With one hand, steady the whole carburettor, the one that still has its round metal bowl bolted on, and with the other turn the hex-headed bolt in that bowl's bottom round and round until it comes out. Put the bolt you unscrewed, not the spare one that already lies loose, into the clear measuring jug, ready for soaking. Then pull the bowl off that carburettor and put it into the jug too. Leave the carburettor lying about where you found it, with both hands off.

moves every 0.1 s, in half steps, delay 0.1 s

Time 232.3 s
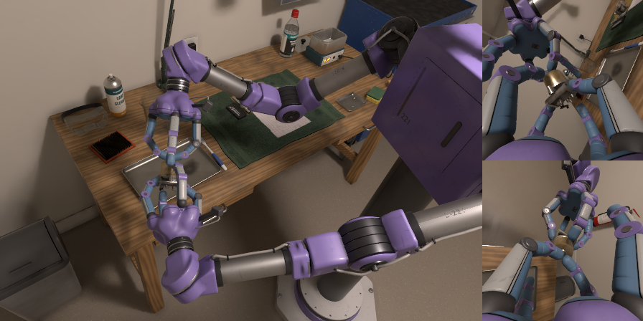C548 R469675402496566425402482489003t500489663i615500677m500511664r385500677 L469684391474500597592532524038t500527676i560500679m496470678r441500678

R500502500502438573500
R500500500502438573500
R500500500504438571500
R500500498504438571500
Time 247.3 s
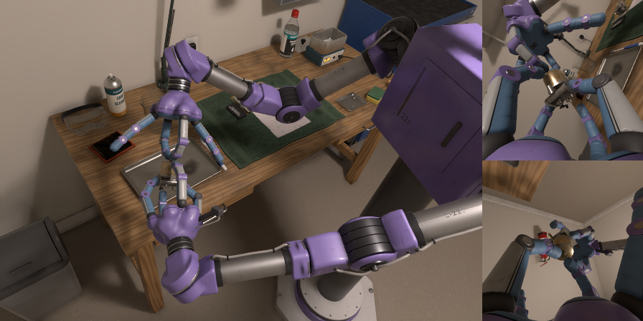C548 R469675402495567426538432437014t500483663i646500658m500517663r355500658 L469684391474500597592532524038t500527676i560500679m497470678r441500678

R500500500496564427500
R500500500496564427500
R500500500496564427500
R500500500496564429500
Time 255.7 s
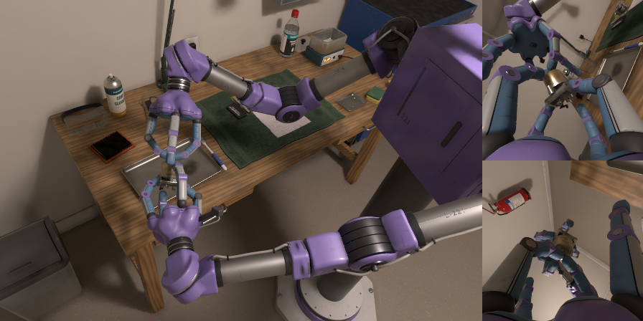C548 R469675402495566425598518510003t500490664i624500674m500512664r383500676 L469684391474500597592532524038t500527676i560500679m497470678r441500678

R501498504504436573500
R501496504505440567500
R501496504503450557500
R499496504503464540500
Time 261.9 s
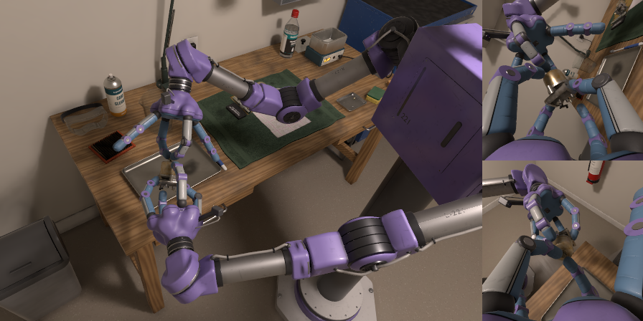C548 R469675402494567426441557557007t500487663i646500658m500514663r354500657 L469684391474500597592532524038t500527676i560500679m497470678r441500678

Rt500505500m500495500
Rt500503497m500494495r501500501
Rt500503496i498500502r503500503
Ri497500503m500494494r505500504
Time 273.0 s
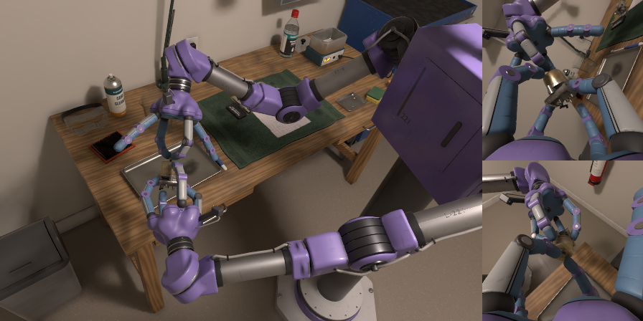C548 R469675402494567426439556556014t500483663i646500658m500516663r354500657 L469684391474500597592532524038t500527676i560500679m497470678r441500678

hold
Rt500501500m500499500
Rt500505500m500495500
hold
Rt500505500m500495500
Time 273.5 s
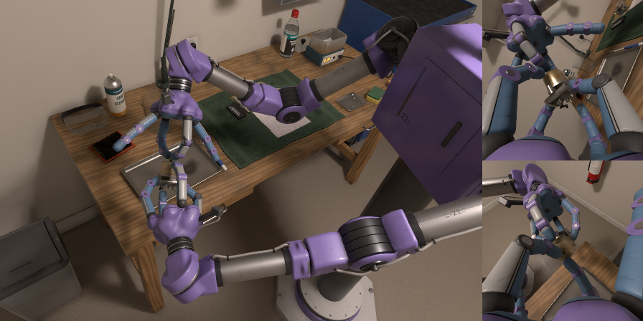C548 R469675402494567426441557557011t500485663i646500658m500515663r354500657 L469684391474500597592532524038t500527676i560500679m497470678r441500678

Rt500505500m500495500
Rt500500499m500499500
R500500500t500503497i498500502m500495495r502500502
Rt500504497i496500503m500493495r503500503
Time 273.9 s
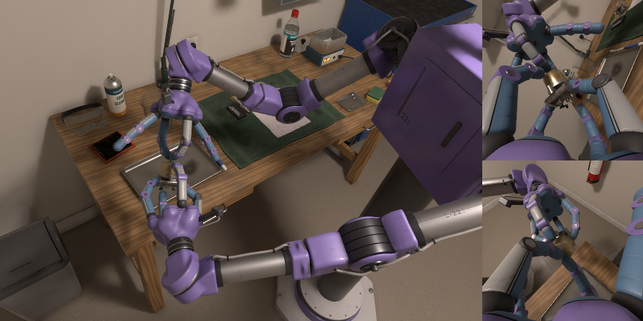C548 R469675402494567426441557557003t500488663i646500658m500511664r354500657 L469684391474500597592532524038t500527676i560500679m497470678r441500678

Rt500505497i495500504r504500504
Rt500506497i495500504m500492495r505500505
Rt500506496i496500503m500491494r505500504
Ri496500503m500490493r503500502
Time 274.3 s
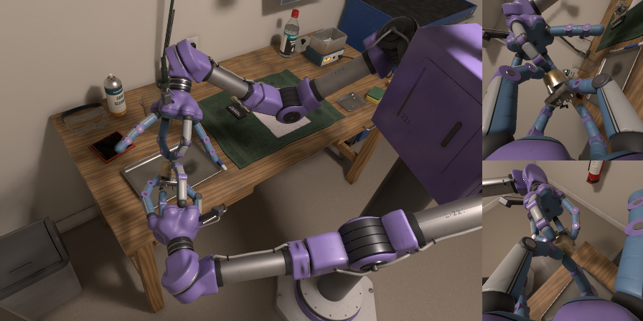C548 R469675403494567426441557557003t500489663i640500662m500512664r359500662 L469684391474500597592532524038t500527676i560500679m497470678r441500678

Rt500507495m500489492r501500501
Ri498500502m500488491r503500502
hold
Rt500508494i498500502m500487490r501500501
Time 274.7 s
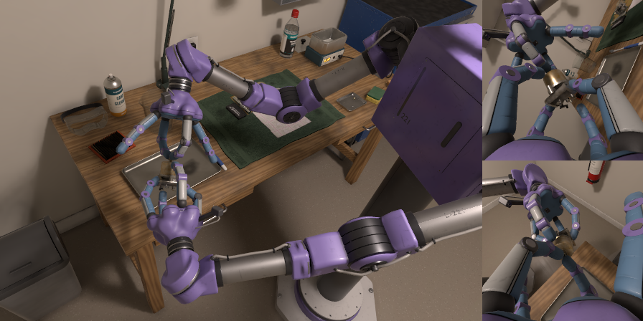C548 R469675403494567426441557557003t500489663i637500665m500512664r363500665 L469684391474500597592532524038t500527676i560500679m497470678r441500678

Rt500509493i497500502m500486489r502500501
hold
Ri498500501m500484488r501500501
Rt500510492i499500501m500484487r502500501
Ri499500501m500483487
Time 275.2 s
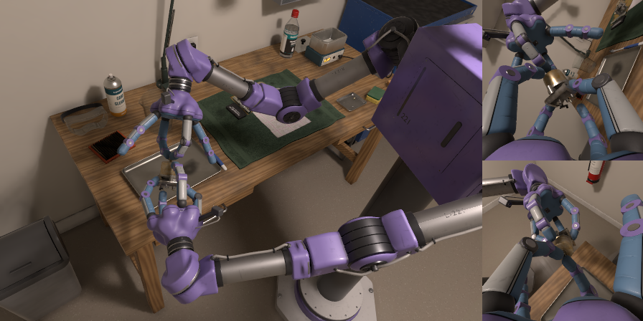C548 R469675403494567426441557557003t500489663i633500667m500512664r364500666 L469684391474500597592532524038t500527676i560500679m497470678r441500678

Rt500511491i498500501m500482486r501500500
Rm500481485r501500501
Rt500512490i498500501m500481484r502500501
hold
Rt500513489i498500501m500479482r502500502
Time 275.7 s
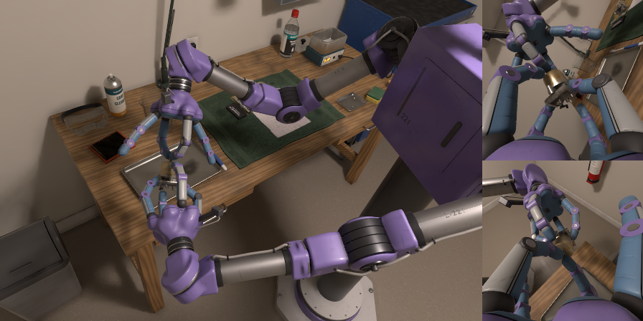C548 R469675403494567426441557557003t500489663i631500669m500511664r369500669 L469684391474500597592532524038t500527676i560500679m497470678r441500678

hold
Rt500514488i498500501m500478481r502500501
Ri499500501m500477480r501500500
hold
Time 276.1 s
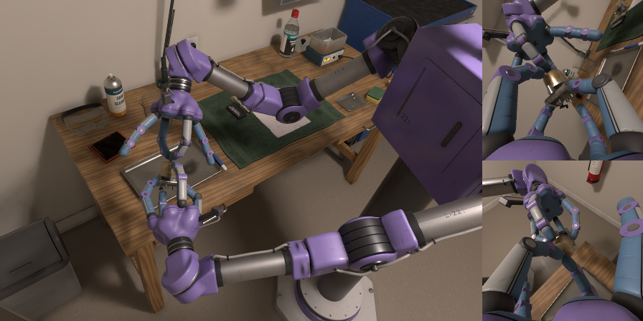C548 R469675403494567426441557557003t500489663i629500670m500511664r371500670 L469684391474500597592532524038t500527676i560500679m497470678r441500678

Rt500515487i498500501m500476479r502500501
hold
Rt500516486i498500501m500475477r503500502
hold
Rt500517485i498500501m500474475r502500501
hold
R500500500500498502500t500518484i498500501m500472474r502500501
R500500500501488512500
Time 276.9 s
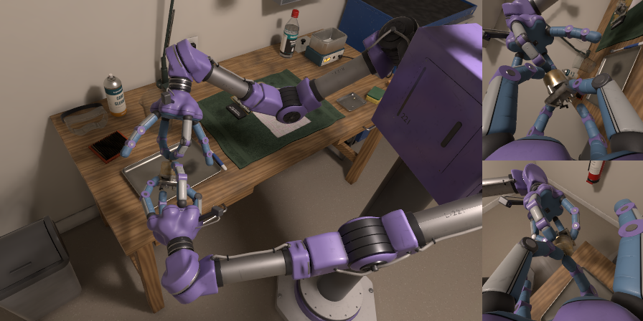C548 R469675403494567426441557557003t500489663i625500672m500512664r375500672 L469684391474500597592532524038t500527676i560500679m497470678r441500678

R500500500501478524500t500519483i498500502m500471472r502500501
R500502500503470532500
R500502500503464540500t500520482i497500502m500470470r503500501
R500500498503456549500
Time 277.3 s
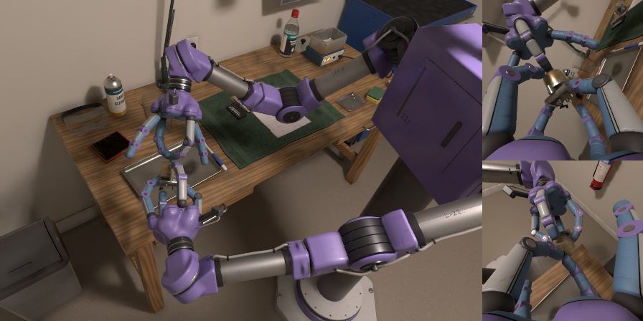C548 R469675403494567426425546548003t500489664i624500673m500511664r376500673 L469684391474500597592532524038t500527676i560500679m497470678r441500678

R500500500505450556500t500520481m500469468r502500501
R500500498506442564500
R500502498506438570500t500521480i498500501m500468467r502500501
R500500500506436570500
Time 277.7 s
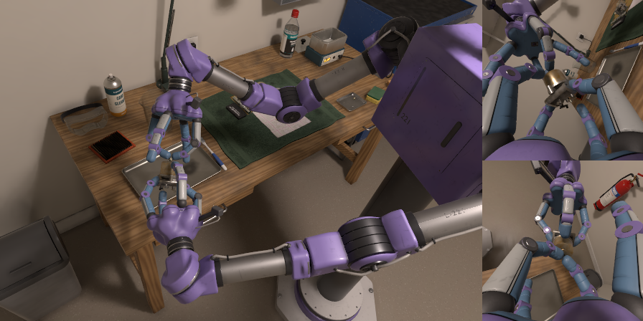C548 R469675403494567426402508516003t500489664i622500674m500511664r379500674 L469684391474500597592532524038t500527676i560500679m497469678r441500678

R500500500506434570500t500522479i497500501m500467465r502500501
R500500500506434572500
R500502500506434572500t500523478i498500501m500466463r502500501
R500502500506436572500
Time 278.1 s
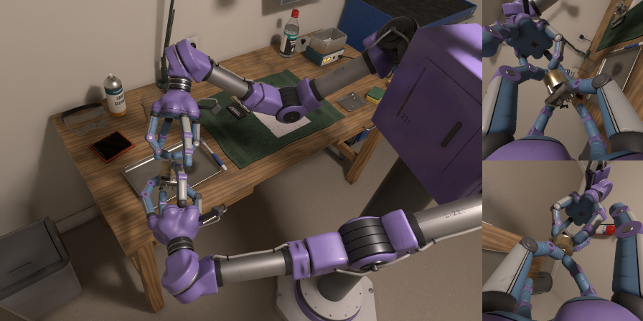C548 R469675403494567426415458469003t500489664i618500676m500511664r381500675 L469684391474500597592532524038t500527676i560500679m497470678r441500678

R500500498506436572500t500523477i498500501m500465462r502500501
R500500498506434572500
R500500498506434572500
R500500500506436572500r502500501
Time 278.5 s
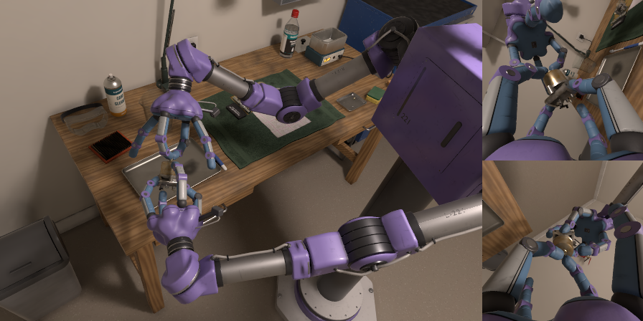C548 R469675403494567426471428437003t500489664i617500676m500511664r383500676 L469684391474500597592532524038t500527676i560500679m497469678r441500678

R502500500506436572500
R500502500506434570500
R500502498506434570500
R500500500506436572500
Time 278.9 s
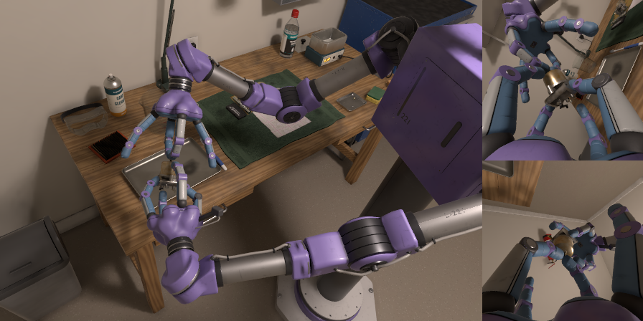C548 R469675403494567426541434437003t500489664i617500677m500511664r384500677 L469684391474500597592532524038t500527676i560500679m497470678r441500678

R502500500506436572500
R500500500506434572500
R500502498506434572500
R500502500504436573500
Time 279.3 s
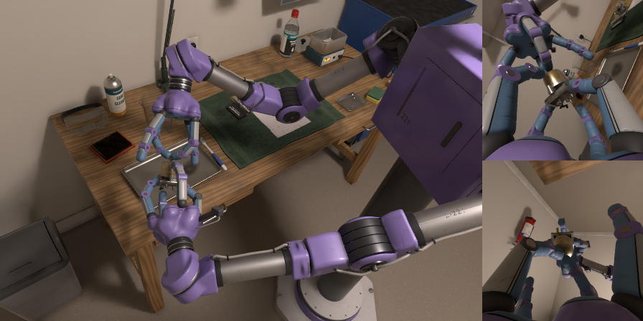C548 R469675403494567426591474468003t500489664i617500677m500511664r384500677 L469684391474500597592532524038t500527676i560500679m497470678r441500678

R500500500504436571500
R500500502506434572500
R500498502506434572500
R501496504506436572500
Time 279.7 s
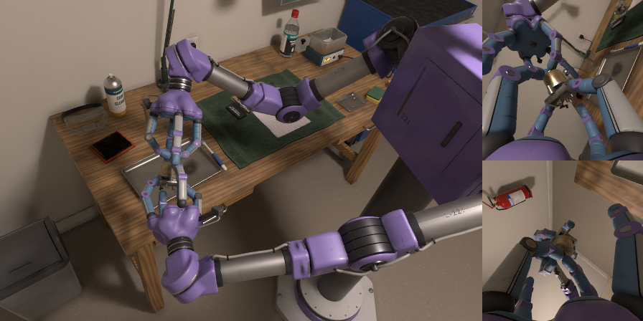C548 R469675403494567426595526516003t500489664i617500677m500511664r384500677 L469684391474500597592532524038t500527676i560500679m497470678r441500678

R501496504506436570500
R501496504506444562500
R499496504505456548500
R499498504502476528500
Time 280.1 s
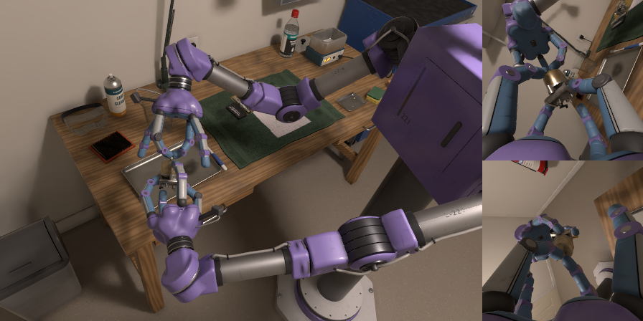C548 R470674403494567426555564554003t500489664i617500677m500511664r384500677 L469684391475500597592532524038t500527676i560500679m498470678r441500678

R500498502500492510500
R500498502
hold
hold
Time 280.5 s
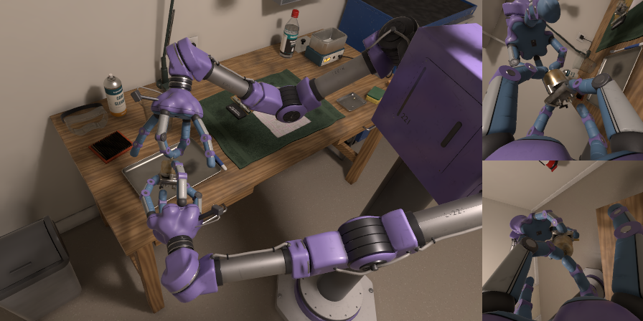C548 R469674403494567426540570560003t500489664i617500677m500511664r384500677 L469684391475500597592532524038t500527676i560500679m498470678r441500678

R500502498t500514488m500478481
R501504494t500501499m500497499
R501504494t500498500m500502500
Rt500496500m500504500
Rt500494500i507500497m500507500r493500497
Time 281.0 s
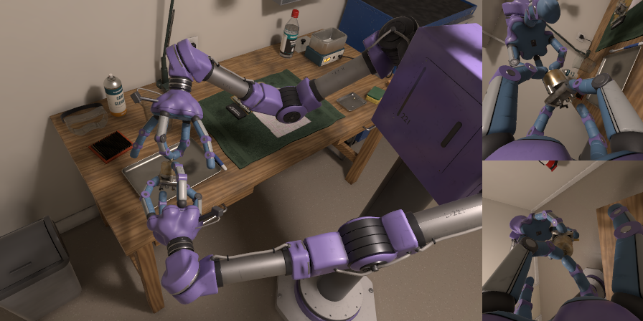C548 R469675403494567426540570560003t500489664i617500677m500511664r384500677 L469684391474500597592532524038t500527676i560500679m497470678r441500678

Ri516500491m500505500r484500491
Rt500498499i519500489r483500490
R500500500500502498500t500500499i516500489m500500499r484500489
R500500500498518480500i513500490r488500492
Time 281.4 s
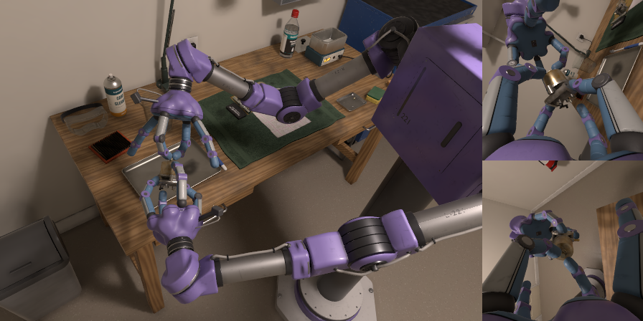C548 R469675402494567426540570560015t500483664i631500669m500517664r371500670 L469684391474500597592532524038t500527676i560500679m497470678r441500678

R500500500497536462500i509500492r491500494
R500500500495550444500i506500495r493500495
R500500500495560433500r495500496
R500500500494564430500i502500499
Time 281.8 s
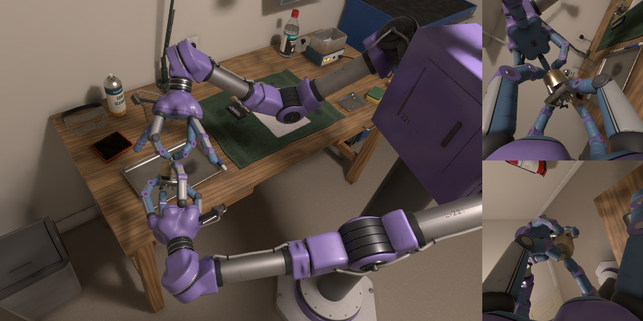C548 R470675402494567426569557545014t500483663i644500659m500517663r357500660 L469684391474500597592532524038t500527676i560500679m497470678r441500678

R500500500494566428500
R500500500494566428500
R500500500494564428500
R500500500494564430500
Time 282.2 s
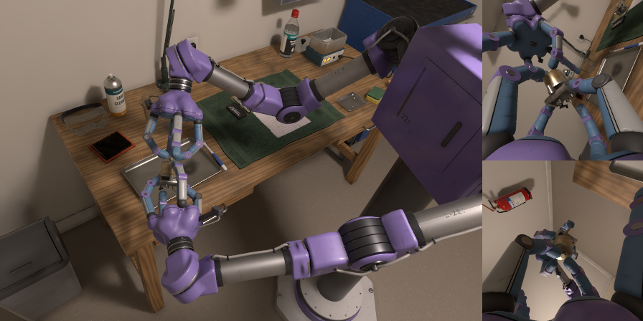C548 R469675402493567426599511501014t500483663i646500657m500517663r354500657 L469684391474500597592532524038t500527676i560500679m497470678r441500678

R500500500494564430500
R500500500494566428500
R500500500494566428500
R500500500494564428500
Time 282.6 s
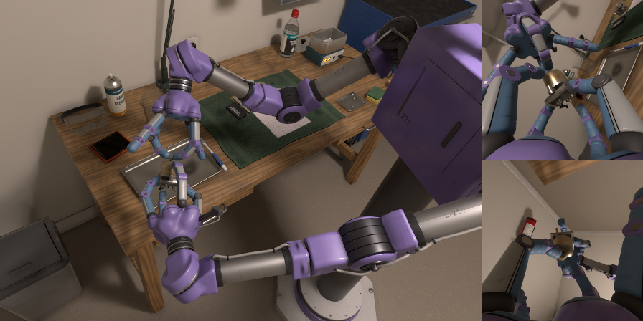C548 R469675402493567426580460456014t500483663i646500658m500517663r354500657 L469684391474500597592532524038t500527676i560500679m497470678r441500678

R500500500494564428500
R500500500494564428500
R500498500494564428500
R500500500494564428500
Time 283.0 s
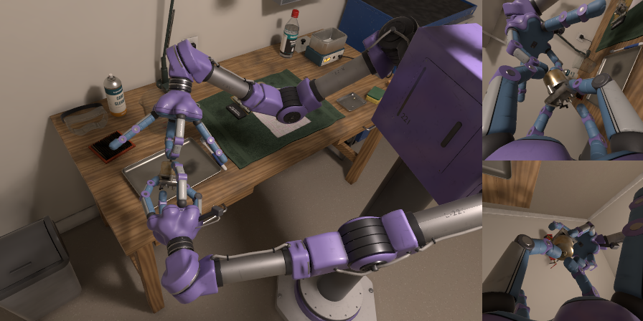C548 R469675402493567426521428434014t500483663i646500658m500517663r354500657 L469684391474500597592532524038t500527676i560500679m497470678r441500678

R500500500496564427500
R500500500496564427500
R500498498494564430500
R500500500494566430500
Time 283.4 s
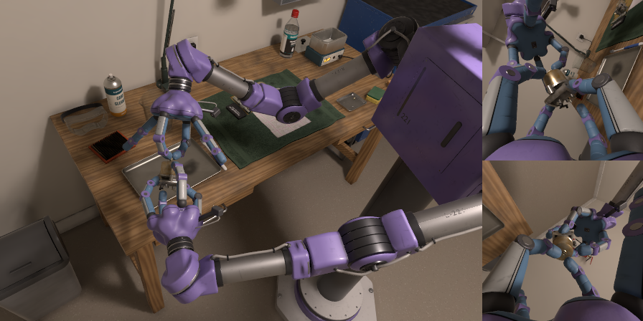C548 R469675402494567426451434444014t500483663i646500658m500517663r354500657 L469684391474500597592532524038t500527676i560500679m497470678r441500678

R500500500494566428500
R500500500494564428500
R500500500494564430500
R500500500494564430500
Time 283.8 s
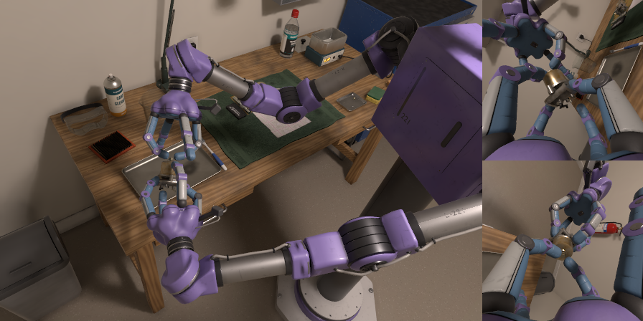C548 R469675402494567426406472482014t500483663i646500658m500517663r354500658 L469684391474500597592532524038t500527676i560500679m497470678r441500678

R500500500494566428500
R500500500494566428500
R500500500494564430500
R500500500494558436500
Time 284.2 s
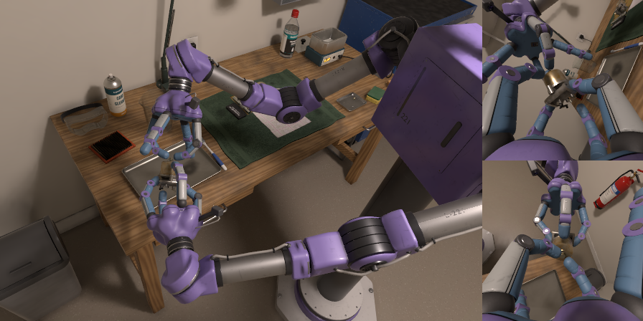C548 R469675402494567426408524530014t500483663i646500658m500517663r354500658 L469684391474500597592532524038t500527676i560500679m497470678r441500678

R500500500496548448500
R500500502498532466500
R502500500499514486500
hold
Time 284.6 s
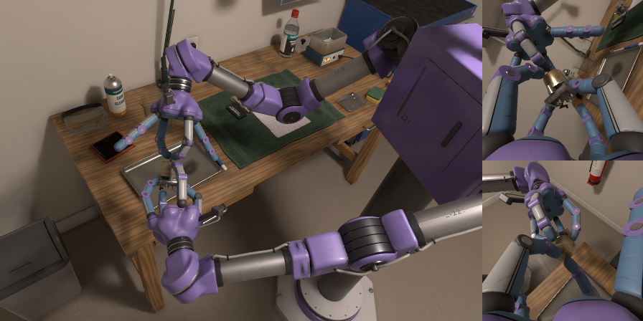C548 R469675402494567426439556556014t500483663i646500658m500517663r354500658 L469684391474500597592532524038t500527676i560500679m497470678r441500678

R500500500
hold
Rt500505500m500495500
hold
Rt500505500m500495500
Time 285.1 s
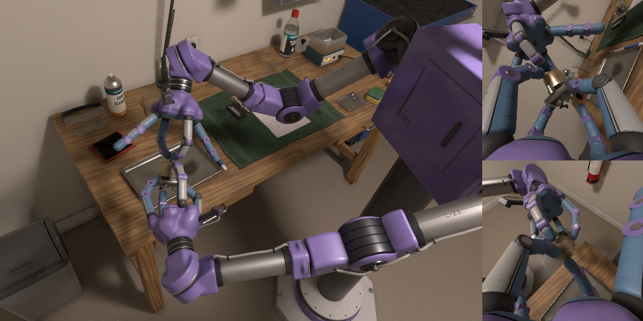C548 R469675402493567426440557557012t500485663i646500658m500516663r354500658 L469684391474500597592532524038t500527676i560500679m497470678r441500678

Rt500505500m500495500
Rt500501500m500499500
Rt500503497i499500501m500494495r502500501
Rt500504496i498500502m500492494r503500502
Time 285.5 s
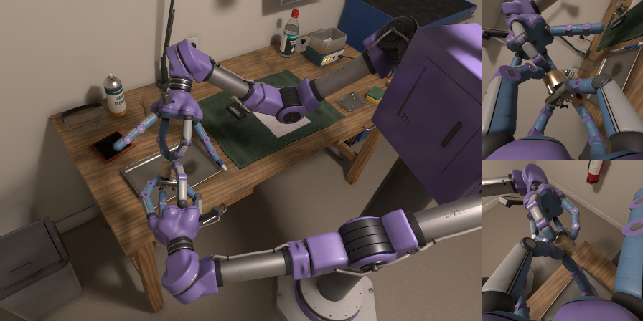C548 R469675403493567426440557557003t500489664i646500658m500512664r354500658 L469684391474500597592532524038t500527676i560500679m497470678r441500678

Rt500505497i497500502r503500503
Rt500505497i497500502r504500504
Rt500506496i498500502m500491494r505500504
Ri495500504m500490493r502500502
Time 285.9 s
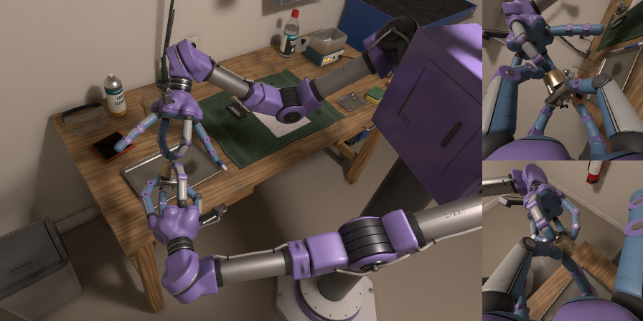C548 R469675402493567426440557557003t500489663i642500661m500512664r357500661 L469684391474500597592532524038t500527676i560500679m497470678r441500678

hold
R500500498499494506500t500507495i498500501m500488492r502500501
R500500498502484518500t500508494i504500497m500488491r501500501
R500502500503472530500m500487491r502500501
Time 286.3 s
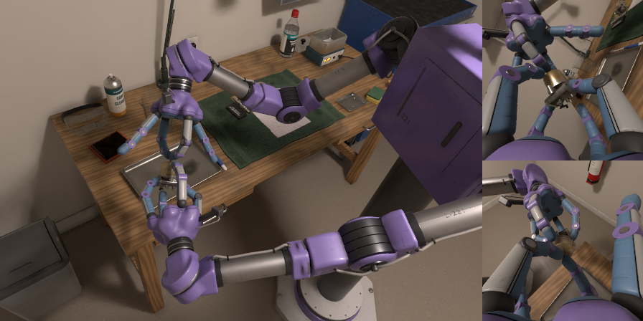C548 R469675402493567426438556556003t500489663i634500668m500512664r360500663 L469684391474500597592532524038t500527676i560500679m497469678r441500678

R500502500503462540500t500509493i505500496m500486490r503500502
R500502500503454551500m500485489r502500501
R500500498505446558500t500510492i500499500r504500503
R502500498506440564500i498500501m500484488
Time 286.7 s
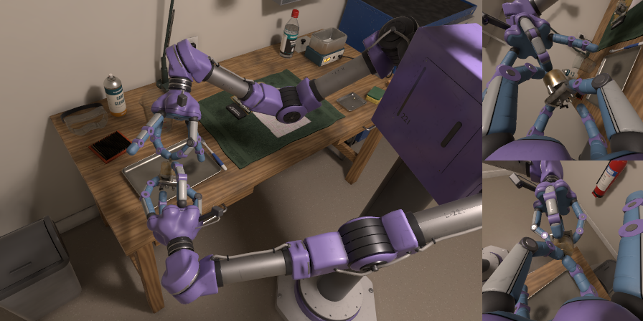C548 R469675403493567426413533537003t500489664i639500664m500512664r364500665 L469684391474500597592532524038t500527676i560500679m497470678r441500678

R500500498505438569500
R500500500506436570500t500511491i498500502m500483486r503500502
R500500500506436570500t500512490i495500503m500482485
R500500498506436570500
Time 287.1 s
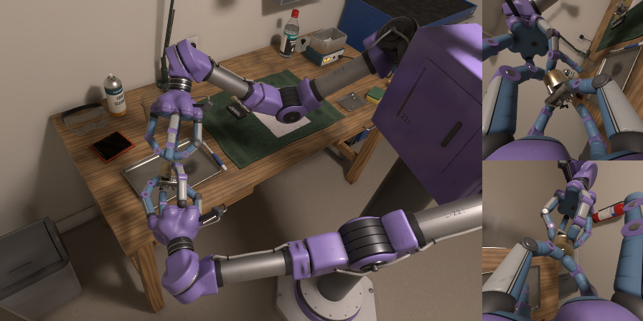C548 R469675403494567426402484494003t500489664i637500665m500511664r367500668 L469684391474500597592532524038t500527676i560500679m497470678r441500678

R502502498506436570500t500513489i497500502m500481484r502500501
R502502498506436570500i497500502m500480483
R500502500506436570500
R500500500506436572500t500514488i497500502m500479482r502500501
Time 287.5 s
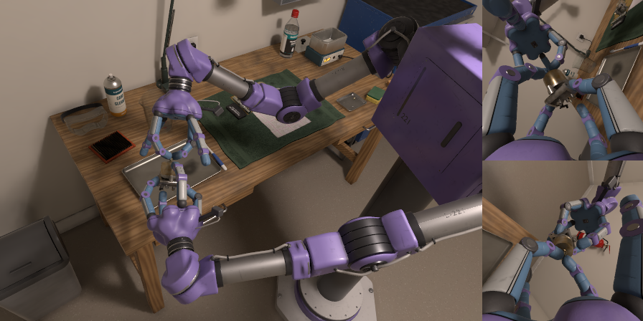C548 R469675402494567426436440452003t500489664i632500668m500511664r370500669 L469684391474500597592532524038t500527676i560500679m497470678r441500678

R500500498506436572500i497500501m500478481
R500500498506436570500t500515487i498500501r502500501
R500502498506436570500t500516487i498500501m500477480
R500502500506436570500t500516486m500476479r502500501
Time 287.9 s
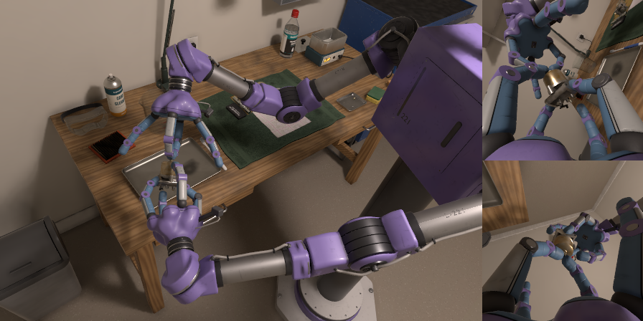C548 R469675403493567426502426433003t500489664i628500670m500511664r372500670 L469684391474500597592532524038t500527676i560500679m497469678r441500678

R502500500506436570500
R500500498506436570500t500517485i498500501m500475477r502500501
R500500498506436570500
R502500498506436570500t500518484i498500502m500473476r502500501
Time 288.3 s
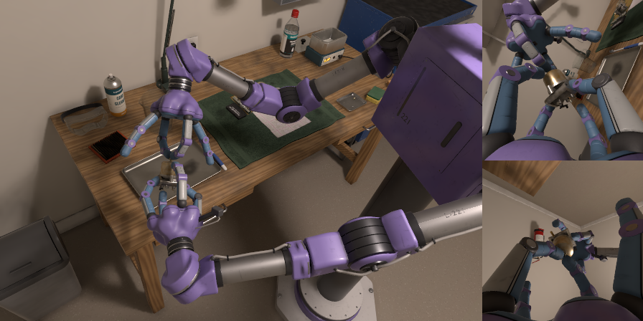C548 R469675403494567426567448447003t500489664i627500671m500512664r373500671 L469684391474500597592532524038t500527676i560500679m497469678r441500678

R502500498506436572500
R500502498506436572500t500519483i497500501m500472474r502500502
R500502498506436570500
R500500500506436570500t500520482i498500501m500471473r502500502
